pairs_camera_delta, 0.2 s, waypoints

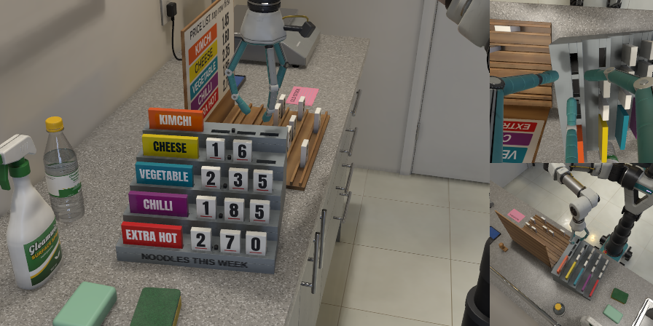R 32 -104 1226, -1 86 51, -67 37 -64, 41, tips 0 -27 199, 23 13 199, -23 14 199. Base. Camera 728, 0 -87 -49

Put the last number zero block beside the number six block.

position x=+40 y=-11 z=+59 rotation rx=-0.4 ry=-16.8 rz=-10.0 grip=-1 thumb thumb_x=+0 thumb_y=+0 thumb_z=+0 index index_x=+0 index_y=+0 index_z=+0 middle middle_x=+0 middle_y=+0 middle_z=+0 | base forward=+0 left=+0 turn_left=+0.0
